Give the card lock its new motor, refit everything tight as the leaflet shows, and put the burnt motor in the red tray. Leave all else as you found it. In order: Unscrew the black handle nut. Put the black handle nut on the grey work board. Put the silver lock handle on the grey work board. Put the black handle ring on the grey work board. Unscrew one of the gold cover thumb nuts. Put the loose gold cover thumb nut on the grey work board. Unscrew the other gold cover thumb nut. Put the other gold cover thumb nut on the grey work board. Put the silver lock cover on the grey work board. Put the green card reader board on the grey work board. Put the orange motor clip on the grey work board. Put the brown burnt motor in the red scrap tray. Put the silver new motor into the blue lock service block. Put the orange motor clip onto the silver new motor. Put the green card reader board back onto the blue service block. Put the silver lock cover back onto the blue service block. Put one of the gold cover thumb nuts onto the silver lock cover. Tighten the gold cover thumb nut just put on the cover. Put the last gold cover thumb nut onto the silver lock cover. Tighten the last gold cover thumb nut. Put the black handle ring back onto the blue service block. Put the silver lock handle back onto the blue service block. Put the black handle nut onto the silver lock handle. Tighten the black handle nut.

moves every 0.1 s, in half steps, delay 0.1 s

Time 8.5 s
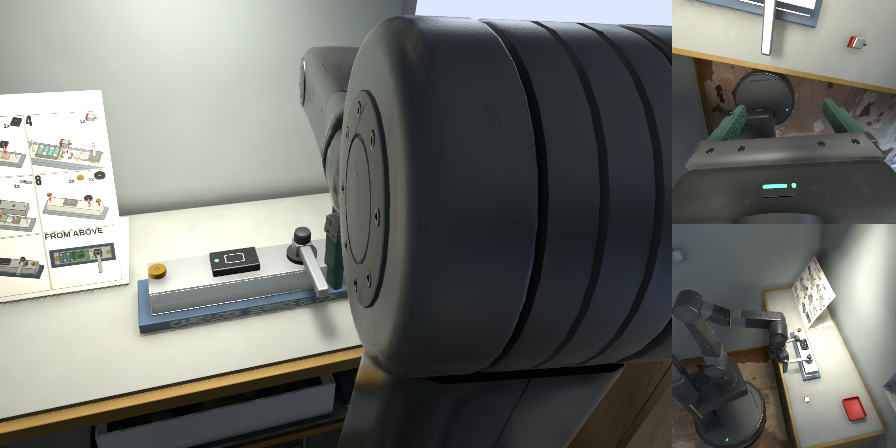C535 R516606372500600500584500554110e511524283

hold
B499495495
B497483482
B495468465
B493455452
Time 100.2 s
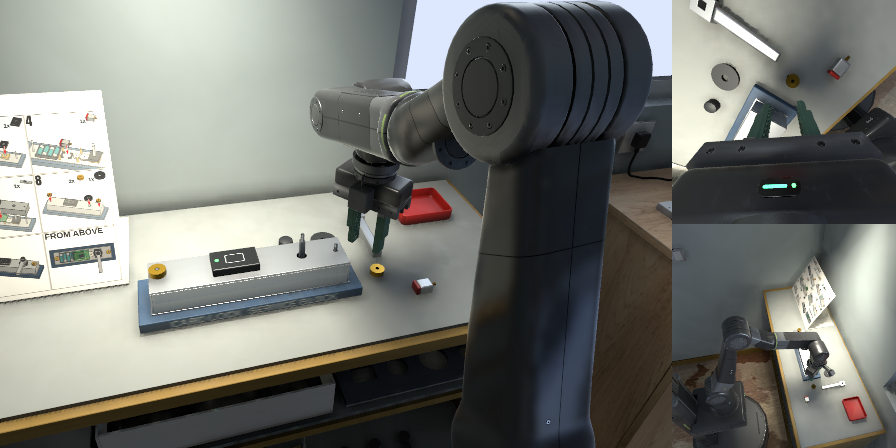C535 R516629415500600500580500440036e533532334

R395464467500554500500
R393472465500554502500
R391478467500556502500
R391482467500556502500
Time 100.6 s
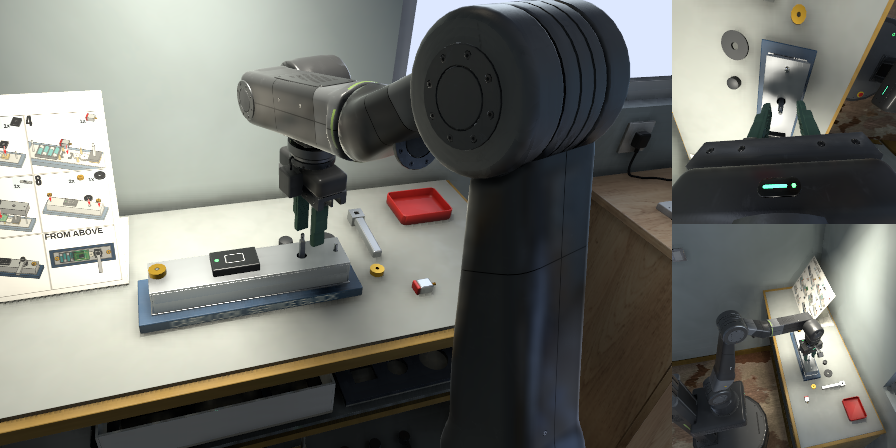C535 R493622408500600500550500413036e527531328

R391486465500556500500
R391490465500556502500
R391494467500556502500
R391498467500558502500
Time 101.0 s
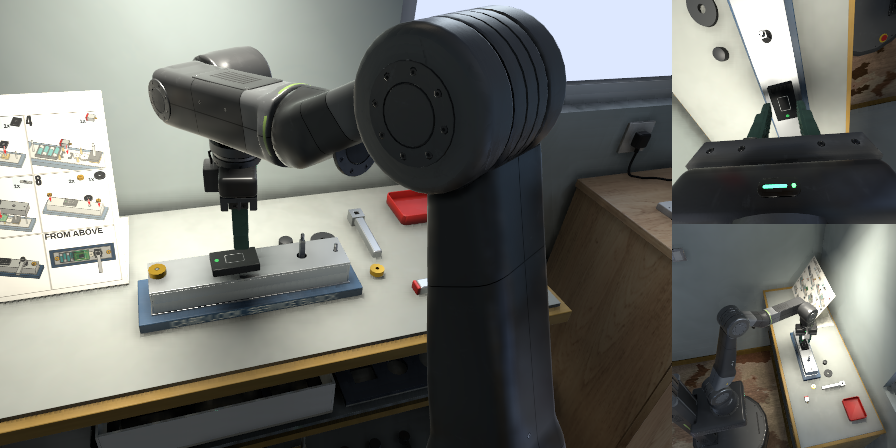C535 R468619401500600500509500400036e518533327

R395502467500556502500
R410506471500546502500
R430510477500536502500
R457512486500524500500
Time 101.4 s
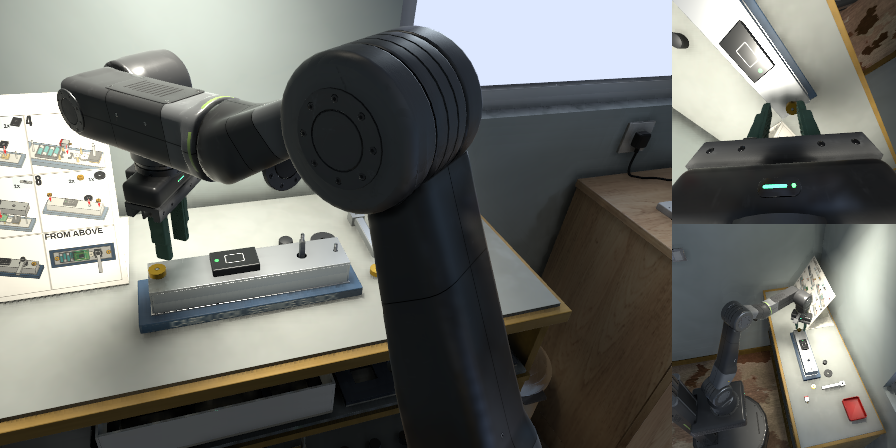C535 R446621394500600500471500404036e507537328

R481512492500512500500
R494506495500504502500
R500500498
hold
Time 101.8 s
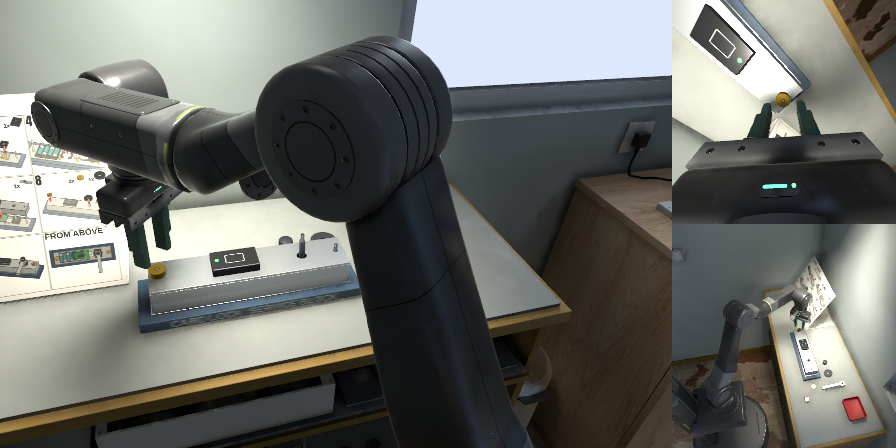C535 R441623393500600500463500407036e503539328

hold
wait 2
R506496501
hold
hold
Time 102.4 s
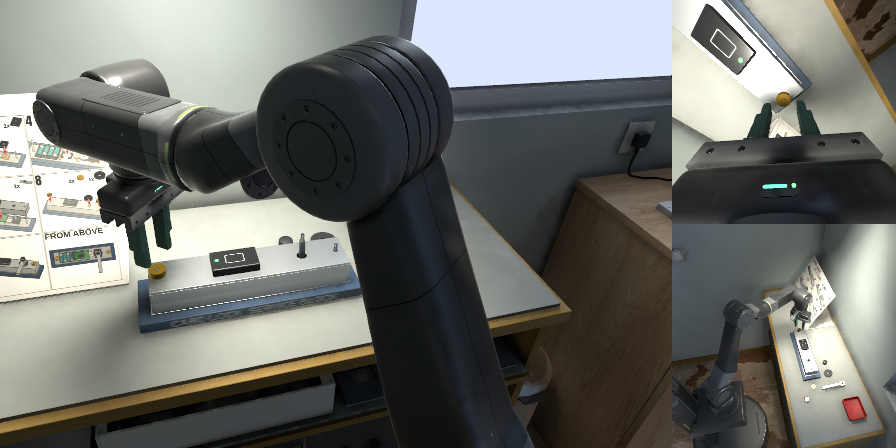C535 R442623393500600500463500407036e503539328

hold
R502510498
R502522498
R502530498
R502530498
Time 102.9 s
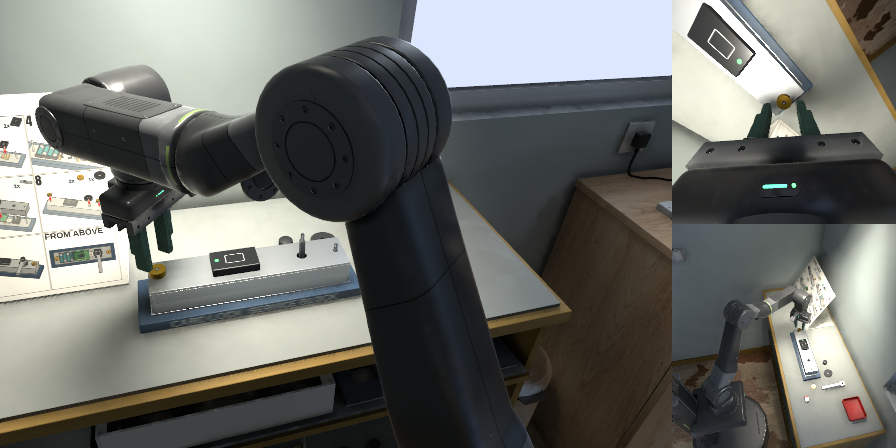C535 R442625393500600500463500407036e503540329

R502526498
R502518498
hold
R504500498
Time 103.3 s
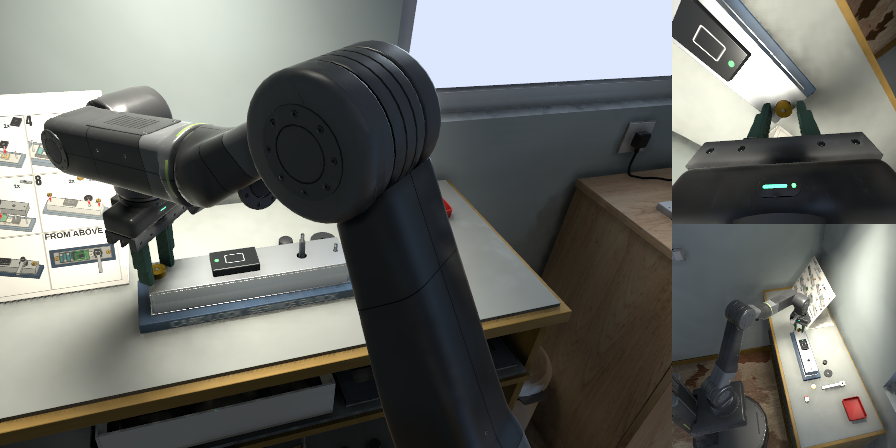C535 R442631393500600500463500407036e501541330

hold
hold
R502498500500502500464
hold
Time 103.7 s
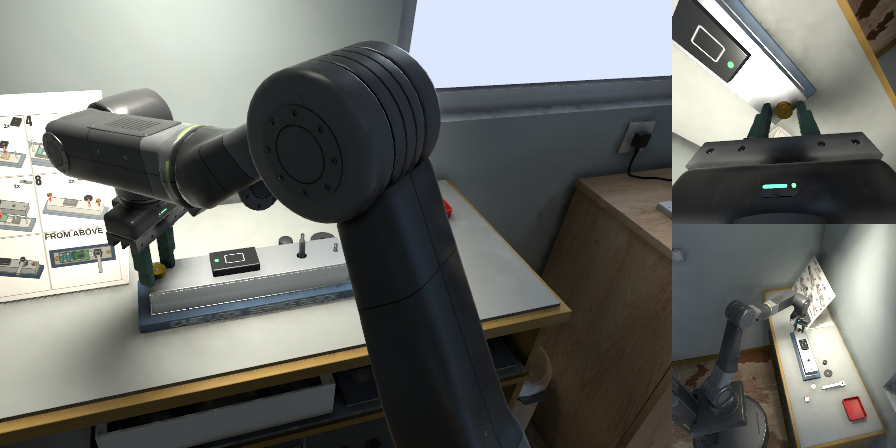C535 R442632393500600500463500407036e501541330

R502498498500500500500
hold
hold
hold
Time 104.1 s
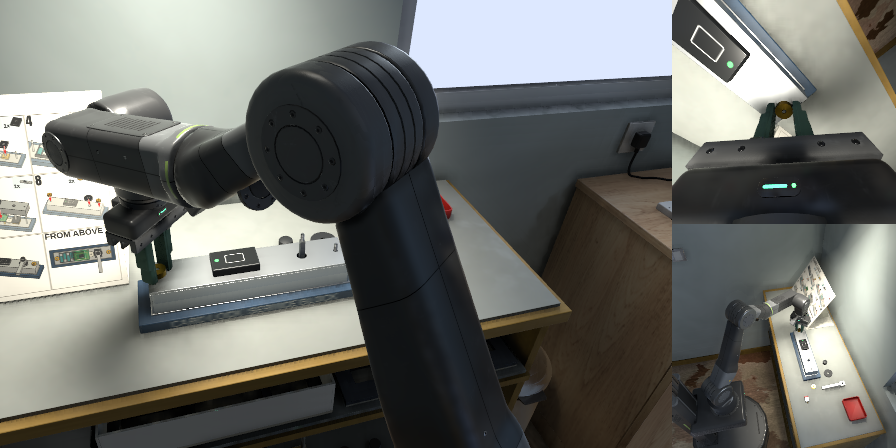C535 R442632393500600500462500407024e501541330

R502498498500492500500
R502498498500450500500
R502498498500406500500
R502498498500388500500
R502498498500384500500
